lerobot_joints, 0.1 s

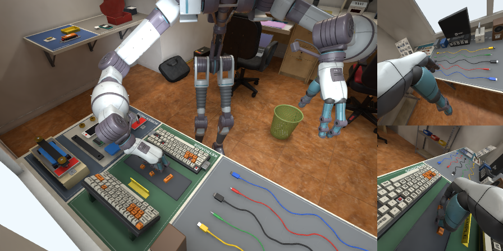R joints 50 52 -32 83 90 -72 -51, 687 -378 20, -10 5 -99, 48 88 0, 6, tips 24 40 133, 26 78 135, 9 55 93. L joints 85 45 -57 113 48 -90 55, 731 162 291, 0 0 -100, -100 0 0, 119, tips 21 14 152, 30 -130 154, 6 -130 154. Torso joints 509. Base. Camera 1177 -274 722, -71 5 -70, 8 100 -1
{"right_j1.pos": 50.2, "right_j2.pos": 51.6, "right_j3.pos": -31.7, "right_j4.pos": 83.1, "right_j5.pos": 89.9, "right_j6.pos": -71.8, "right_j7.pos": -51.0, "right_grip.pos": 5, "right_thumb_x.pos": 24.2, "right_thumb_y.pos": 39.6, "right_thumb_z.pos": 132.8, "right_index_x.pos": 26.2, "right_index_y.pos": 77.7, "right_index_z.pos": 135.5, "right_middle_x.pos": 8.9, "right_middle_y.pos": 54.6, "right_middle_z.pos": 92.9, "left_j1.pos": 84.9, "left_j2.pos": 45.4, "left_j3.pos": -57.3, "left_j4.pos": 113.0, "left_j5.pos": 48.0, "left_j6.pos": -89.8, "left_j7.pos": 55.3, "left_grip.pos": 100, "left_thumb_x.pos": 21.4, "left_thumb_y.pos": 13.5, "left_thumb_z.pos": 151.9, "left_index_x.pos": 29.9, "left_index_y.pos": -129.6, "left_index_z.pos": 153.6, "left_middle_x.pos": 5.8, "left_middle_y.pos": -130.1, "left_middle_z.pos": 154.5, "t1.pos": 509.0, "forward.pos": 0.0, "left.pos": 0.0, "turn_left.pos": 0.0}

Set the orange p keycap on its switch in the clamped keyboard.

{"right_j1.pos": 50.8, "right_j2.pos": 50.8, "right_j3.pos": -32.1, "right_j4.pos": 82.1, "right_j5.pos": 89.5, "right_j6.pos": -71.8, "right_j7.pos": -51.2, "right_grip.pos": 6, "right_thumb_x.pos": 24.4, "right_thumb_y.pos": 39.3, "right_thumb_z.pos": 133.6, "right_index_x.pos": 26.1, "right_index_y.pos": 77.9, "right_index_z.pos": 136.1, "right_middle_x.pos": 8.9, "right_middle_y.pos": 54.6, "right_middle_z.pos": 92.2, "left_j1.pos": 84.8, "left_j2.pos": 45.4, "left_j3.pos": -57.4, "left_j4.pos": 112.9, "left_j5.pos": 48.0, "left_j6.pos": -89.8, "left_j7.pos": 55.3, "left_grip.pos": 100, "left_thumb_x.pos": 21.4, "left_thumb_y.pos": 13.5, "left_thumb_z.pos": 151.9, "left_index_x.pos": 29.9, "left_index_y.pos": -129.6, "left_index_z.pos": 153.6, "left_middle_x.pos": 5.8, "left_middle_y.pos": -130.1, "left_middle_z.pos": 154.5, "t1.pos": 509.0, "forward.pos": 0.0, "left.pos": 0.0, "turn_left.pos": 0.0}
